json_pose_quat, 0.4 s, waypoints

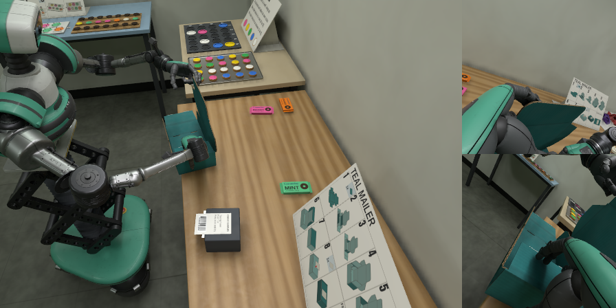R 524 -119 875, -6 24 -97, -13 96 25, 78, tips 15 0 125, 24 93 126, 6 94 125, -10 40 66, -21 39 59. L 549 75 1076, 7 -95 -32, -99 -4 -11, 71, tips 15 -4 124, 24 -90 126, 6 -90 125, -10 -40 66, -22 -39 59. Base. Camera 573 -974 1706, 10 71 -70, 99 -16 -3
{"right": {"position": [0.524, -0.119, 0.875], "rotation": [0.023, 0.069, -0.990, -0.123], "gripper": 0.078, "thumb": [0.015, 0.000, 0.125], "index": [0.024, 0.093, 0.126], "middle": [0.006, 0.094, 0.125], "ring": [-0.010, 0.040, 0.066], "little": [-0.021, 0.039, 0.059]}, "left": {"position": [0.549, 0.075, 1.076], "rotation": [0.372, 0.564, -0.583, 0.451], "gripper": 0.071, "thumb": [0.015, -0.004, 0.124], "index": [0.024, -0.090, 0.126], "middle": [0.006, -0.090, 0.125], "ring": [-0.010, -0.040, 0.066], "little": [-0.022, -0.039, 0.059]}, "base": [0.000, 0.000, 0.000]}

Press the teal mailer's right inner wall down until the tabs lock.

{"right": {"position": [0.527, -0.118, 0.874], "rotation": [0.015, 0.098, -0.987, -0.123], "index": [0.024, 0.093, 0.125], "middle": [0.006, 0.093, 0.126]}, "left": {"position": [0.549, 0.075, 1.075], "gripper": 0.070, "little": [-0.021, -0.039, 0.059]}}
